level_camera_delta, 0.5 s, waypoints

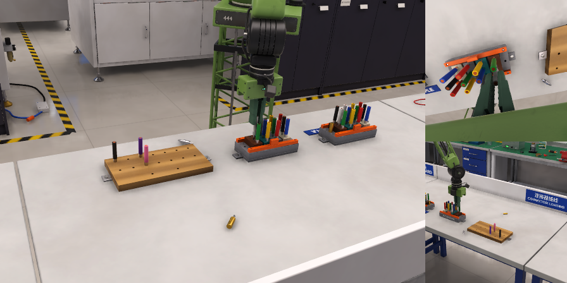R 147 491 1058, 0 100 0, -89 0 -46, 9. Base. Camera 583, 3 46 89, 100 -6 0

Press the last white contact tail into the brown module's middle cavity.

R500511500500500500491 B500500500
